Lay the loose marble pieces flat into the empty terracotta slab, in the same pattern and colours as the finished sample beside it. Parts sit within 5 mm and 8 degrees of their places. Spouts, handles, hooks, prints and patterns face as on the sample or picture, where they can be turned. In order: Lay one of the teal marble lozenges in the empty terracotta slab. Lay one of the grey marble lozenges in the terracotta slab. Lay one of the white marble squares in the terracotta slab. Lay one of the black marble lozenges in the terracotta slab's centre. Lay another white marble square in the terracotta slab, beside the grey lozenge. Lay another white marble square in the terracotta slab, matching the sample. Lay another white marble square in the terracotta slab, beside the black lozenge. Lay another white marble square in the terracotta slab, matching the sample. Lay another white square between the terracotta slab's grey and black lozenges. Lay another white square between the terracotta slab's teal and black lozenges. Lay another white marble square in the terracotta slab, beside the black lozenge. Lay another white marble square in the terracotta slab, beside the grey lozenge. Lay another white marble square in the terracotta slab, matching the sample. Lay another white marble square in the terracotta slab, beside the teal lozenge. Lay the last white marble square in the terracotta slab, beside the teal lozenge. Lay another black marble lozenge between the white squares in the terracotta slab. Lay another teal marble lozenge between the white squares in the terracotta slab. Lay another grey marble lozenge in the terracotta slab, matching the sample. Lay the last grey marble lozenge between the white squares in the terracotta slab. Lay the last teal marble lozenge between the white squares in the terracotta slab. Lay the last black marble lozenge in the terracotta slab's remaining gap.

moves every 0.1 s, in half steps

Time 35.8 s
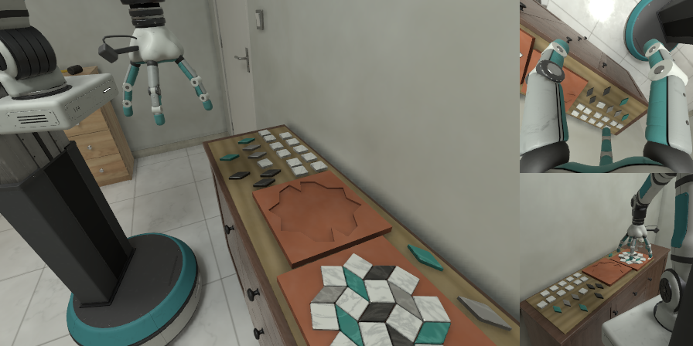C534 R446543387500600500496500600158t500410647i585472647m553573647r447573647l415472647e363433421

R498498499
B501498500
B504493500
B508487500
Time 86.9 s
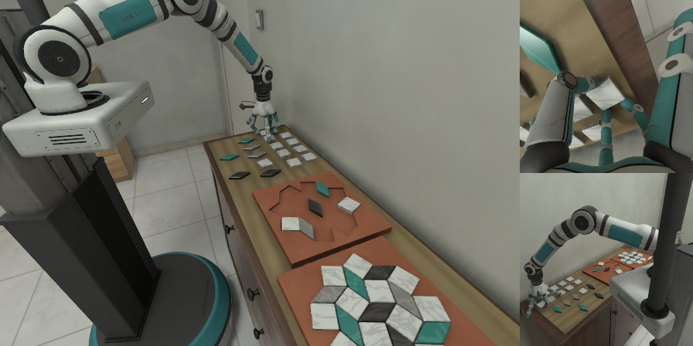C534 R498622512500600500590500543048t500468647i612464630m519526646r481526646l388463630e445492457

Ri493502506l507502506
R497498497i494502505l507503506
R497490497i494502505l506502505
R498480493500498500500i494502505m498495498l506502504
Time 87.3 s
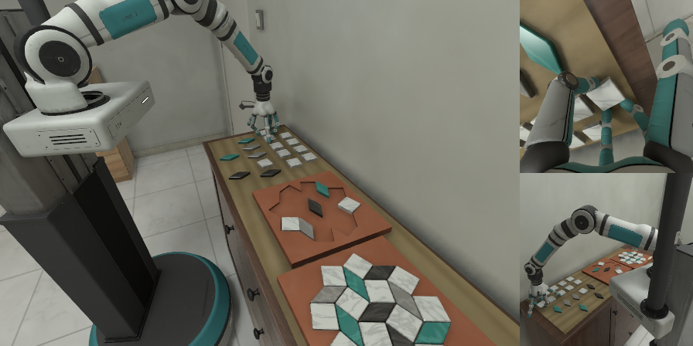C534 R498622511500600500590500543048t500469647i605466636m518527646r481527647l395466636e445491457

R501466487i494502504r502495498
R501462470500498500500
R501462447499496502500i497501502l505501503
R504468422499494502500i495501503l506502504
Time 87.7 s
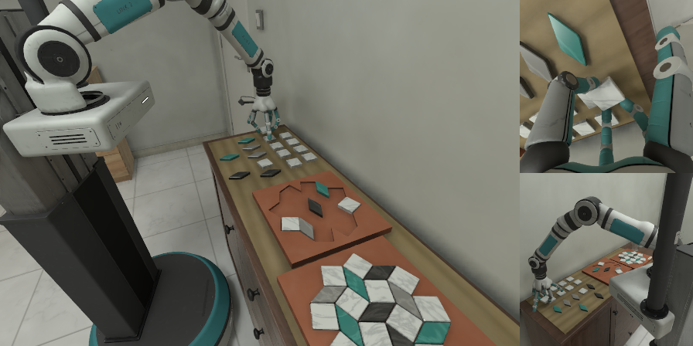C534 R499614503499600500589501545047t500469647i599468640m518526646r482526646l401468640e445483453

R508472400499494502500
R507478385499492504500
R508484379499492504500
R508490377497492503500
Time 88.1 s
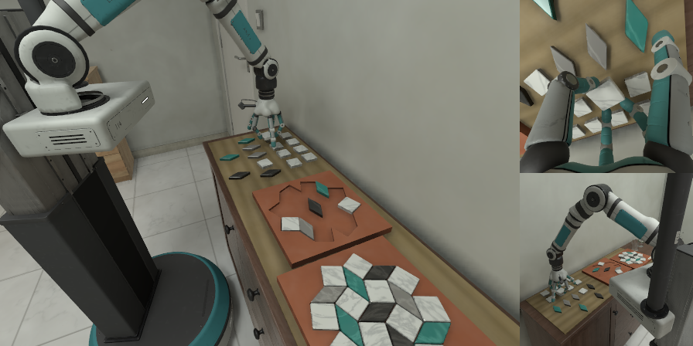C534 R500610477497600499586503551047t500469647i595469642m518526646r482526646l405469643e447472441

R507494374497492503500
R507496374497492501500
R507496374497492501500
R507498374497492503500i499501500m499495499r501495499
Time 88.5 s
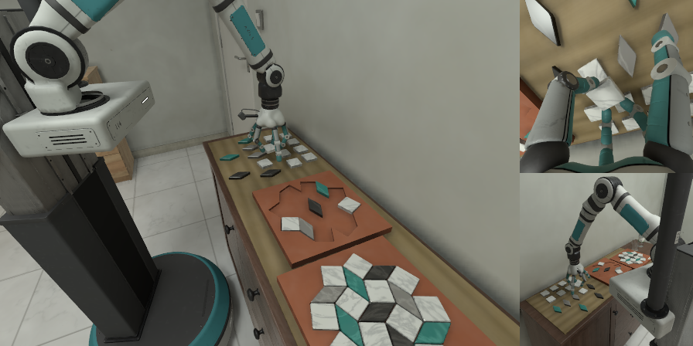C534 R502610453496600498583504555047t500469647i595469642m518526646r482526646l405469643e450465427

R509498375497492503500
R509498375497492501500
R507498374497492501500
R507500376497492503500
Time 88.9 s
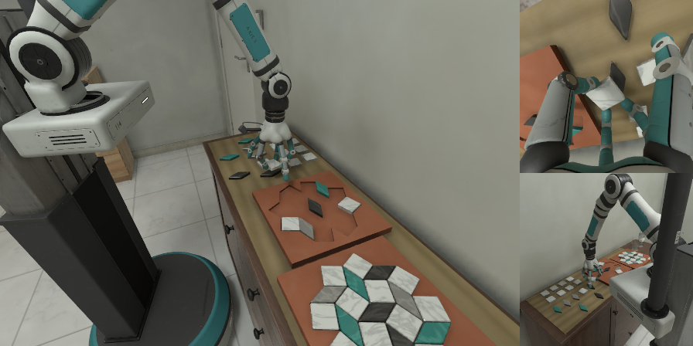C534 R504610422494600496579507561047t500469647i594470642m519526646r481526647l405469643e453462413

R508500377497494503500
R508500377497494501500
R508502379497492501500
R508506390497492501500
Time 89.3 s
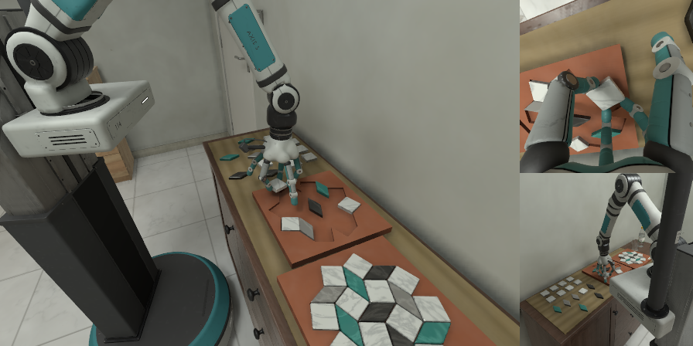C534 R506611395493600495575509565047t500469647i594470642m519526646r481526647l405469643e455462399

R506508406497492501500
R504510427497494501500
R503512452497496501500
R501510475
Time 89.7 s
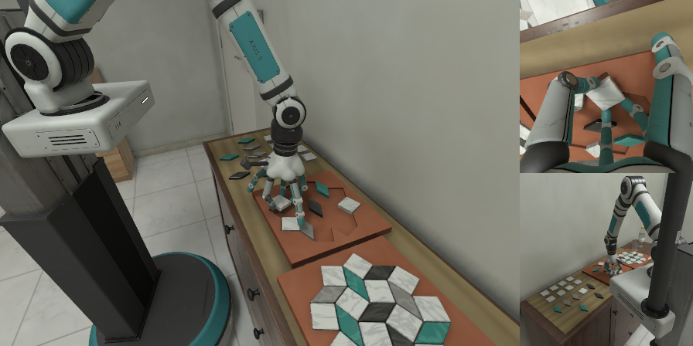C534 R507614380492599493572511568047t500469647i594470642m519526646r481526647l405469643e457465390

R500504489498498499500
hold
hold
hold
hold
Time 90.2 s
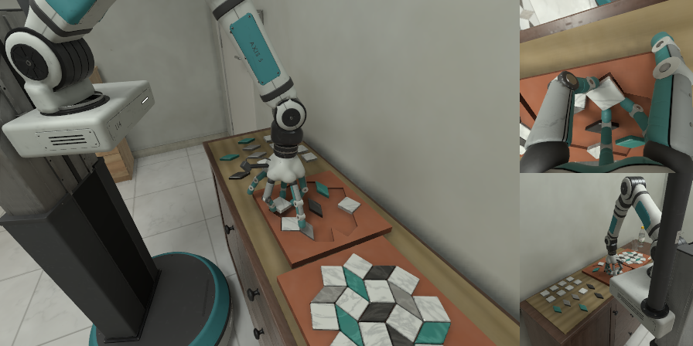C534 R507614380492599493572511569047t500469647i594470642m519526646r481526647l405469643e458466389

R500502500t500505498m500495499r500496499
R503506499500502500500i501499500m500496499l499500499
R501510498i502499499l498499499
R498512499t500505498i503499498m500497499r499497499l497499498
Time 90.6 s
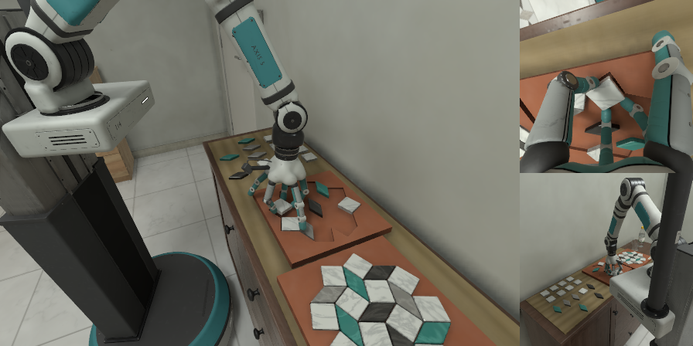C534 R508616380492599493572511568048t500468647i595469642m519526647r481526647l405469642e459467389

R498510499i503499498l497499498
R498506499i503499498l497499498
R498502499t500504499i503499498
Rl498499498
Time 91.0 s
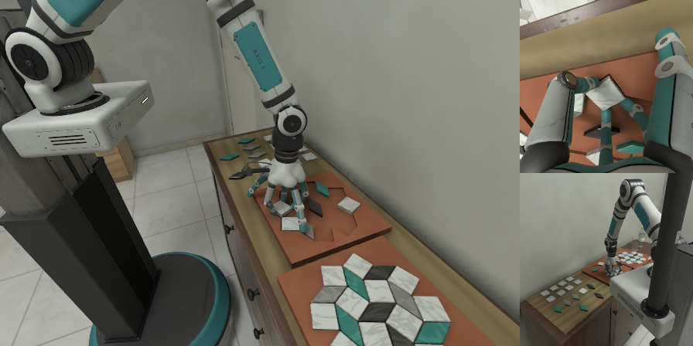C534 R507618380492599493572511568048t500468647i599468640m519526646r481526646l401468640e460469389

Ri502499499m501497499l498499499
hold
Rt500504499m501498500r500498500
R498500499t500501500i499500500m500499500r500499500l501501500
Rt500499500m500501500r499500500
Rr499501500l501500500
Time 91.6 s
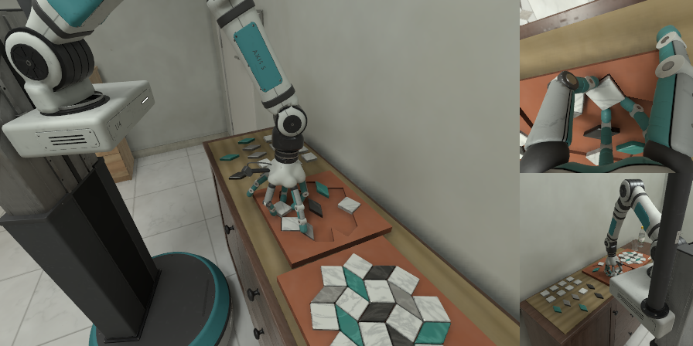C534 R507618380492599493572511568049t500467647i599467639m519526647r481526647l400468639e460469389

R498498499t500499500m501501500
R498486499t500499500r499501500
R498474499t500496500i506499497m503503500r498503500l495498497
R500470504t500496499i507498495r498503500l491497494
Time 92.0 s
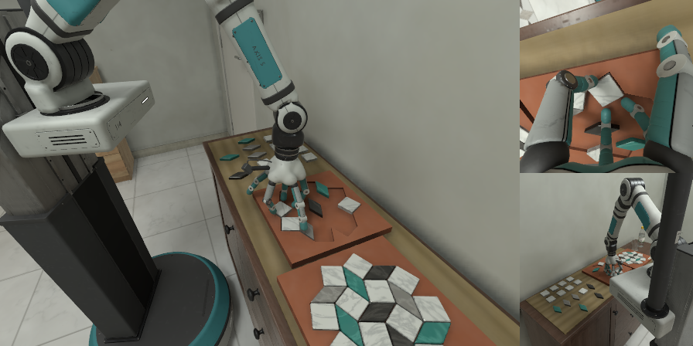C534 R508615380492599493572511568053t500465647i601467638m520528647r479528647l399467638e458467389

R505472515500502500500i509498494l490497493
R513482533501506498500i507498494l493498494
R519494550501508498500i506498495m500501500l496499496
R527498568503510499500l496499497
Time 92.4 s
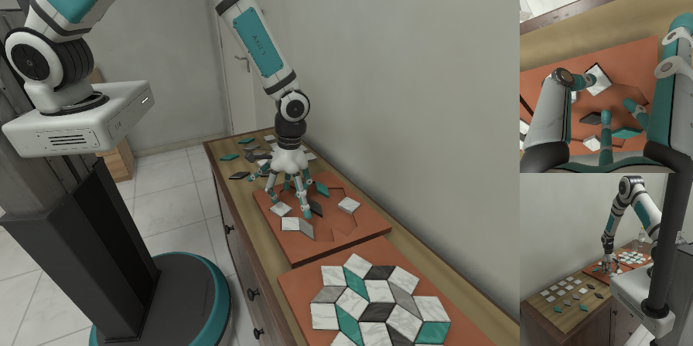C534 R511612387493599493575510565058t500462646i610465632m522530647r478530647l391464632e458465393

R536498584503512497500i504499496
R538498596503512497500i503499497
R541498601504514495500
R541500599504514495500i503499497
